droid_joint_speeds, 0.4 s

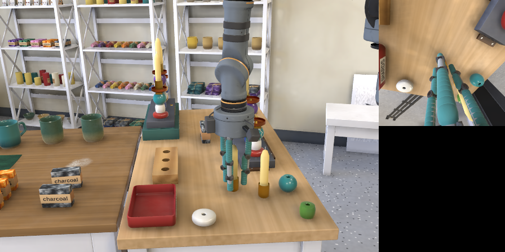R joints -57 37 66 110 1 4 -9, 453 240 28, 0 0 -100, 43 -90 0, 40. Torso joints 873. Base. Camera -155 914 519, 71 -61 -35, -66 -75 -3

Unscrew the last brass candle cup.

[-0.18, 0.25, -0.32, 0.09, -0.07, 0.27, 0.66, 0.69, -0.005, 0.000, 0.000, 0.000]
